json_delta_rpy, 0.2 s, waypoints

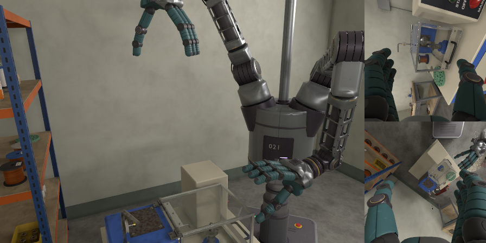R 616 -406 1517, 0 0 -100, 0 100 0, 202, tips 0 -119 232, 37 116 235, 0 116 235, -37 116 235. L 632 -30 972, 66 -70 -28, -29 11 -95, 202, tips 0 119 232, 37 -117 235, 0 -117 235, -37 -117 235. Camera 1572 83 1561, -87 -39 -30, -39 92 -3

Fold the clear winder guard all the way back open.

{"right": {"position": {"x": 0.1, "y": 0.0, "z": -0.1}}, "left": {"position": {"x": -6.7, "y": -3.6, "z": -22.6}, "rotation": {"roll": 0.0, "pitch": -6.5, "yaw": -3.5}, "thumb": {"thumb_x": 0.0, "thumb_y": 0.1, "thumb_z": -0.1}, "index": {"index_x": 0.0, "index_y": -0.1, "index_z": 0.0}, "middle": {"middle_x": 0.0, "middle_y": -0.1, "middle_z": 0.0}, "ring": {"ring_x": 0.0, "ring_y": -0.1, "ring_z": 0.0}}}
